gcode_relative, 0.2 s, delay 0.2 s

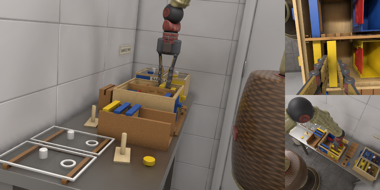R 447 -336 139, 0 1 -100, 99 -11 0, 19. Base. Camera 384 802 349, 13 -96 -24, -98 -15 11

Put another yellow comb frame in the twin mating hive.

G91 G1 X-1.2 Y-0.3 Z-9.4 A0.0 B0.0 C0.0 S11.5
